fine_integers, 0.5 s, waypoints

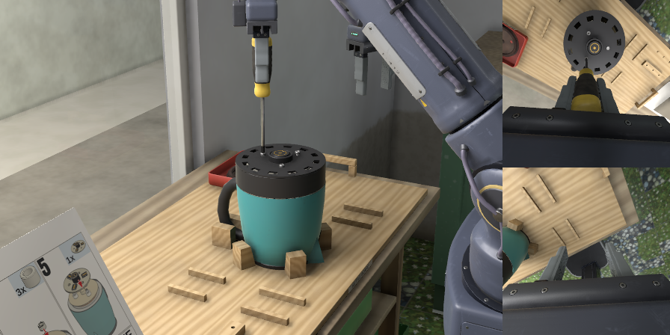R 427 -289 254, 0 1 -100, -42 -91 -1, 56. L 522 -10 338, 0 0 -100, -49 87 0, 29. Base. Camera -36 1041 652, 45 -81 -38, -88 -48 -2
42672,-28940,25420,-30615,6797,13,5622,52178,-980,33817,-7988,30347,-12,2879,0,0,0

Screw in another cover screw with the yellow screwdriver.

42745,-28952,25386,-30615,6796,18,5622,52288,-898,34968,-9720,29917,45,16,-2,5,1
